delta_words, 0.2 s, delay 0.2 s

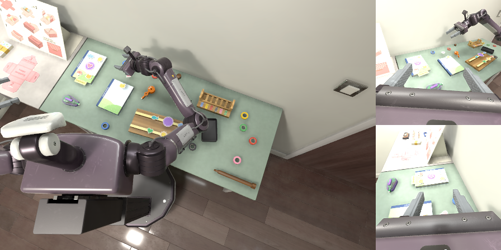R -328 942 648, -74 49 46, 50 -5 87, 61. L -763 863 448, 79 29 54, 57 -2 -82, 110. Base. Camera 1151, 1 95 32, 100 -1 0

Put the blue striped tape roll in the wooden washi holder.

R left 4 down 97 away 63 tipnear 6 cw 4 tipright 6 open 1 L right 0 tipaway 0 B500500500
